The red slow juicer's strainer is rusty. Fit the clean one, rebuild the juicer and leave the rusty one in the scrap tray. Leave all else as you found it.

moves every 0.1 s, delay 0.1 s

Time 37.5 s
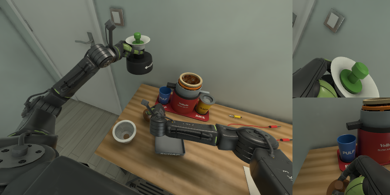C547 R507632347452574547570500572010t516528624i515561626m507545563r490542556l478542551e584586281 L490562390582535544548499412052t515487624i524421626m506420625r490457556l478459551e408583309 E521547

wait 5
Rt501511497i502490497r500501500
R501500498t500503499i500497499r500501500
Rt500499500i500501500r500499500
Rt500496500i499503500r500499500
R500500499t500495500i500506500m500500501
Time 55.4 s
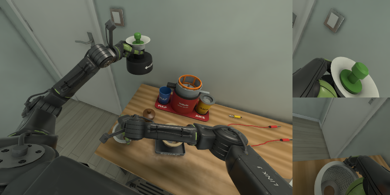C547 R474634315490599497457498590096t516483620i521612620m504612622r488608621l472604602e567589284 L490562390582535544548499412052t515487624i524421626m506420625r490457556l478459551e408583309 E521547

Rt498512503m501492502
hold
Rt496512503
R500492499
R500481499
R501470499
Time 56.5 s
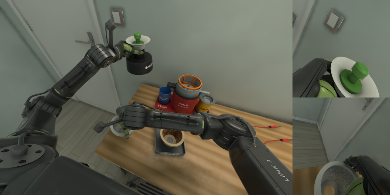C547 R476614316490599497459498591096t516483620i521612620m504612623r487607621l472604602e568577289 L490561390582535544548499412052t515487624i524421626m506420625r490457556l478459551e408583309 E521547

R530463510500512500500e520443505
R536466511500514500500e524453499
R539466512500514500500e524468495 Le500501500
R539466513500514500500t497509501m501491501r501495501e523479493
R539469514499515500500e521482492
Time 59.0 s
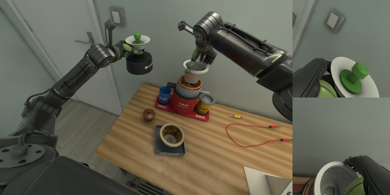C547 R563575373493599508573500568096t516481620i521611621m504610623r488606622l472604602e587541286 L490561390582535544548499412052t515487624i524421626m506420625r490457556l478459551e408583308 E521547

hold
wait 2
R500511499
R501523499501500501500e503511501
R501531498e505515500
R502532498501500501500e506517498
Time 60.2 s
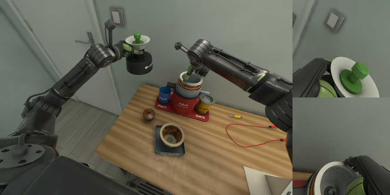C547 R563594373492599509573500568096t516481620i521611621m504610623r488606622l472604602e590551286 L490561390582535544548499412052t515487624i524421626m506420625r490457556l478459551e408583308 E521547

hold
Rt496511502m501492502r501494502
hold
R500500499t498508502i499490503m501494502r501496501
Rt499502500i500497501m500498500r500498500 Li498515498m501517495
Rt500498499i500501499m500501499r500501499l500501499
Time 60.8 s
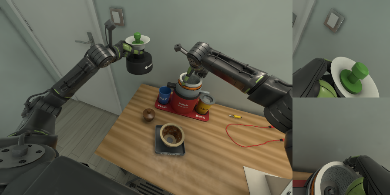C547 R563595373492599509573500568096t516482620i521612621m504611623r488607622l472604602e590552286 L490561390582535544548499412052t515487624i524421626m506420625r490457556l478459551e408583309 E521547

R501499498t500496498i500503498m500503497r500503498l500504497
Rt500495497i500505497m500505496r500504498l500505497
Rt501490493i500509493m500511492r500513492l500512491
Rt499493495i500508494m500509494r500511493
Rt497496497
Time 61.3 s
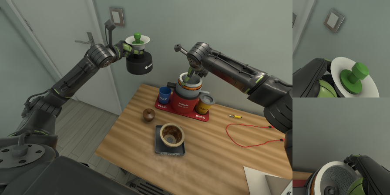C547 R563596373492599509573500568096t516472615i521619616m504619617r488615617l472613596e590552286 L490562390582535544548499412052t515488624i523421626m507420625r490457556l478459551e408583309 E521547

R501497498t499500499r500506496l499504496
R501488498l499503497
R500479499t501501500
R500476499
R500478498
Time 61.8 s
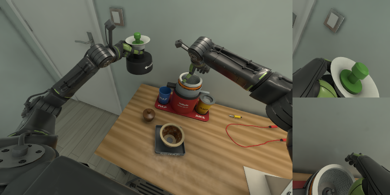C547 R563591373492599509573500568096t515471613i521623613m504623615r488623611l471618592e590550286 L490561390582535544548499412052t515488624i523421626m507420625r490457556l478459551e407583309 E521547

R501486498
hold
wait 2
Ri499499501m500499501
Rt500503503i498495504m500488503r499491503l500499500
Rt502508506i496489508m500445495r499459505l501480512
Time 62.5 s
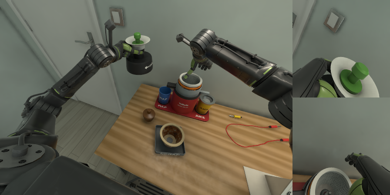C547 R563586373492599509573500568096t515471613i521623613m504622615r488624611l471618591e589547286 L490562390582535544548499412052t515488624i523421626m507420625r490457556l478459551e408583309 E521547

Rt497514508i495487508m501430475r501424481l505443510
Rt500513507i496487507m502440461r503430457l507426483
Rt502509505m502472468r503460452l506444456
Rt503504502r501490471l503476460
Rt500502501m501498493r501499493l500498481
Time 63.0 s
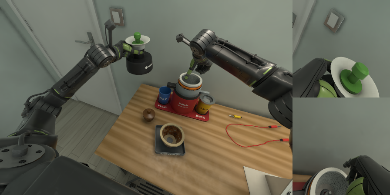C547 R563586373492599509573500568076t515486622i516607623m506546583r489542577l478542581e589547286 L490561390582535544548499412052t515488624i523421626m507420625r490457556l478459551e408583309 E521547

Rm500499495r500500498l501500497
R495499496502500501500t498514502i499489502r500500498l501500497
R486499491503500502500t499511501
R476500485505499504500t500514501i500487501m500500499e505501498
R466501481506499506500t500510500i500490500l500500499 Lt504468493
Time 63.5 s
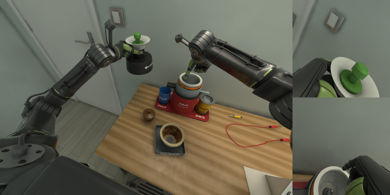C547 R560586372490599511573500568057t515498625i515596626m506544575r490540567l479539560e590548286 L490562390582535544548499412052t515488624i523421626m507420625r490457556l478459551e408583308 E521547

R460501478507499508500t500511500i500490500
R457501476508499508500t500511500i500490500
R457502476508499508500t500502500i500499500
R456503477508499508500t500508499i501493499m500500498r500500498l500500498
R457506477508499508500t500502500i500497500m500499500r500499500l500501500e493511503
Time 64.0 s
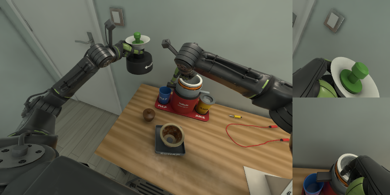C547 R538587361477594524572500569036t515512625i515582626m506544574r490540566l479539560e592551285 L490561390582535544548499412052t515488624i523421626m507420625r490457556l478459551e408583309 E521547

R457510477509499509500t500503500i500496500m500500501r500500501l500500501e491512504
R460517478509499509500t500504500i500494500m500500501r500500501l500500501
R464527480508499508500t500500499i500499500
R471532484508499508500t500499500i500501500
R480542488507499508500t500498500
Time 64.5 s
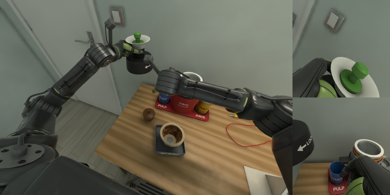C547 R516594351463585538571500570028t515517624i515576626m506543574r490540566l478539560e587560287 L490561390583535544548499412052t516488624i523421626m507420625r490457556l478459551e408583309 E521547

R488546491507499507500e498533493
R492545493506499505500e499529492
R495539495505499504500e498526492
R496530496503500503500e498522493
R498517497502500502500e498513496
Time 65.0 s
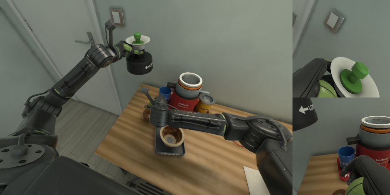C547 R508616347454576545570500572032t515515624i515579626m506543574r490540566l478539560e585578284 L490562390582535544548499412052t516488624i523421626m507420625r490457556l478459551e408583309 E521547

R499506498
hold
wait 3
R501498499
hold
hold
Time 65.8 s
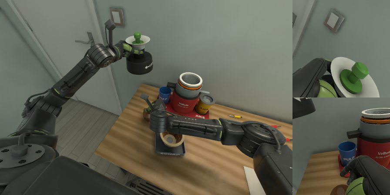C547 R507622346452574547570500572032t515515624i515579626m506543574r490540566l478539560e585581283 L490561390582535544548499412052t516488624i523421626m507420625r490457556l478459551e408583309 E521547

hold
R501509499t500506500i500495500
R501519499
R500522498i500494500
R500518499t500504500i500494500e497508497
R500510498t500504500i500494500e498503499
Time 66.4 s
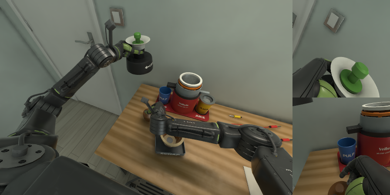C547 R507629347452574547570500572024t515520624i515574626m506543574r490540566l478539560e584585281 L490561390582535544548499412052t516488624i523421626m507420625r490457556l478459551e408583309 E521547

Ri500494500
Rt500504500i500494500
Rt500504500i500494500
Rt500504500i500494500
Rt500504500i501493500
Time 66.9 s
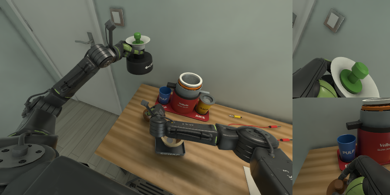C547 R507632346452574547570500572015t515525624i515566626m506543574r490540566l478539560e584586281 L490562390582535544548499412052t516488624i523421626m507420625r490457556l478459551e408583309 E521547

Rt500505500i500499499
Rt500502500i501496499
Rt500507498i501491497m500500498r500500498l501500499 Lt502468493i500514498m499517495
Rt501512496i502484495m500500497r500500497l501500497
Rt501514496i502484495m500500497
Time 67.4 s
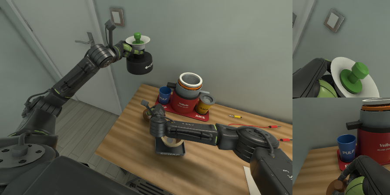C547 R507632346452574547570500572011t515527625i516563626m506544574r490540566l479539560e584585281 L490562390582535544548499412052t515488624i523421626m507420625r490457556l478459551e408583309 E521547

Rt501515496m500500497r500500497l501500497
Rm500500497r500500497l501500497
Rm500500497
Rm500500497r500500497l500500498
Rm500500497l500500498
hold
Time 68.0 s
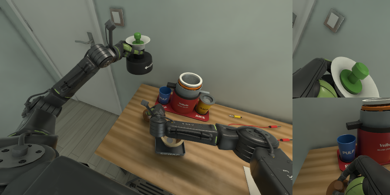C547 R507632346452574547570500572010t515528624i515561625m506544568r490540560l479539554e584586281 L490562390582535544548499412052t515488624i524421626m506420625r490457556l478459551e408583309 E521547

Rm500500497r500501498l500501498
R500497499
R500486499500501500500
R501472499501502500500t502515496m500501498r500501499l500501499
R501458499501503500500e500480509
R500449498500505500500e498475511
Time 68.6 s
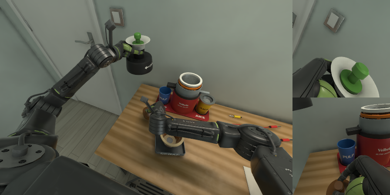C547 R507624346453574548571500570010t515528624i515561625m506545564r490541557l478541552e584584282 L490562390582535544548499412052t515488624i524421626m506420625r490457556l478459551e408583309 E521547

R499443498500505500500r499501499l500501499e495475511
R500443498500505500500e493473511
R500443498500505500500e494473510
R501443499500505500500r500502499e493472509 Lt504468493i498514498
R504444500500505500500e492471508
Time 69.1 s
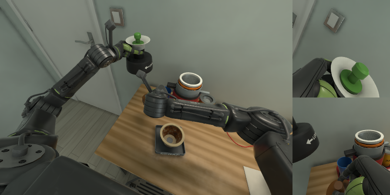C547 R507595346457574552577500563010t515528624i515561625m506545563r490542556l478542551e582570287 L490562390582535544548499412052t515488624i524421626m506420625r490457556l478459551e408583309 E521547

R509445502500506500500e495470506
R519451507500506500500e502474502
R530458512500506500500e510479498
R541472516500507500500e519485494
R548484519500507500500
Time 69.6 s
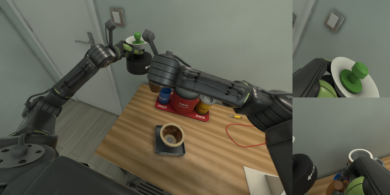C547 R517569351464574556584500554010t515528624i515561625m506545563r490543556l478542551e582556289 L490562390582535544548499412052t515488624i523421626m506420625r490457556l478459551e408583309 E521547

R550492520501506500500
R550496520501505500500
R550499521500505500500e523500488
R550500521500505500500e521498488
R549499520500505500500
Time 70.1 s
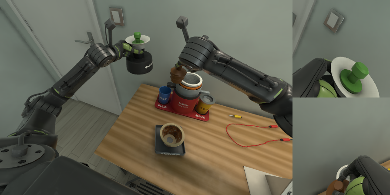C547 R544567364470574560589500545010t515528624i515561625m506545563r490543556l478542551e595553283 L490561390583535544548499412052t515488624i523421626m506420625r490457556l478459551e408583309 E521547

R547499518500505500500
R538499514501504500500
R527499510501503500500
R514498504
hold
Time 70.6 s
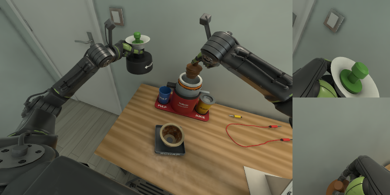C547 R563567373474574562592500539010t515528624i515561625m506545563r490543556l478542551e602554279 L490561390582535544548499412052t515488624i523421626m506420625r490457556l478459551e407583309 E521547

R500498498
hold
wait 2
R500499498
R500499497
hold
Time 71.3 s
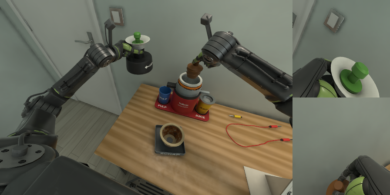C547 R563567373474574562592500539010t515528624i515561625m506545563r490543556l478542551e602554279 L490561390582535544548499412052t515488624i523421626m506420625r490457556l478459551e407583309 E521547

hold
hold
R501509498 Lt502468493
R501521498499500500500
R501527499e501513498
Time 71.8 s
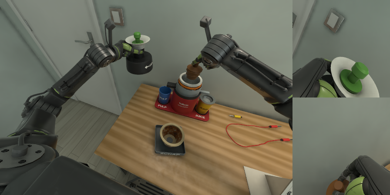C547 R563570372474574562592500539010t515528624i515561625m506545563r490543556l478542551e603555279 L490561390582535544548499412052t515488624i523421626m506420625r490457556l478459551e408583309 E521547

R501526499e501511498
R501524498
R501521498
R500518498
R500516498
